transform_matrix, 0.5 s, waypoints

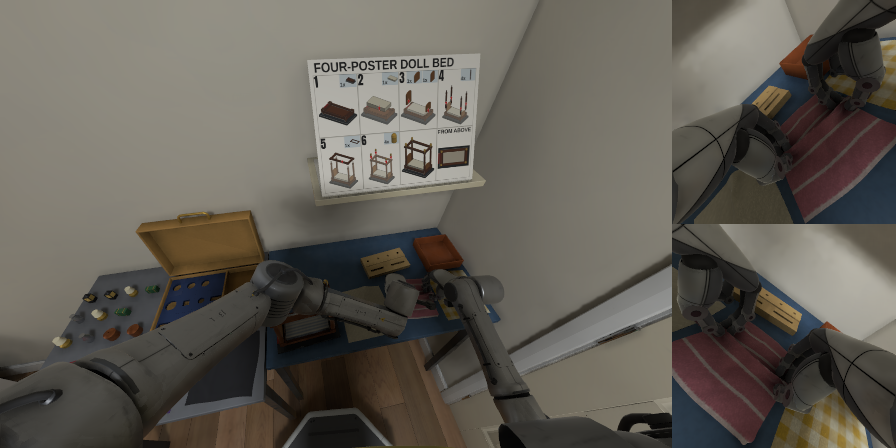R 518 -378 14, -1 6 -100, 98 21 0, 12, tips 17 39 132, 25 67 134, 6 68 133, -11 43 69. L 512 -250 13, -2 -5 -100, -98 20 1, 0, tips 19 -49 129, 24 -65 133, 7 -64 132, -11 -43 68. Base. Head -4 45. Camera 135 -8 784, 70 -5 -71, -7 -100 0
right matrix: -0.205 0.979 -0.012 0.518 0.977 0.205 0.060 -0.378 0.061 0.001 -0.998 0.014; gripper: 0.012; thumb: 0.017 0.039 0.132; index: 0.025 0.067 0.134; middle: 0.006 0.068 0.133; ring: -0.011 0.043 0.069
left matrix: -0.195 -0.981 -0.019 0.512 -0.979 0.195 -0.051 -0.250 0.053 0.009 -0.999 0.013; gripper: 0.000; thumb: 0.019 -0.049 0.129; index: 0.024 -0.065 0.133; middle: 0.007 -0.064 0.132; ring: -0.011 -0.043 0.068
base: 0.000 0.000 0.000
head: -0.069 0.785

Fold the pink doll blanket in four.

right matrix: -0.204 0.979 -0.014 0.517 0.977 0.205 0.061 -0.379 0.063 -0.002 -0.998 0.010; gripper: 0.000; thumb: 0.018 0.054 0.128; index: 0.024 0.057 0.132; middle: 0.006 0.058 0.132; ring: -0.011 0.043 0.064
left matrix: -0.193 -0.981 -0.022 0.507 -0.980 0.194 -0.048 -0.248 0.051 0.013 -0.999 0.011; thumb: 0.018 -0.056 0.127; index: 0.024 -0.057 0.133; middle: 0.007 -0.058 0.131; ring: -0.011 -0.044 0.062
base: 0.000 0.000 -0.001
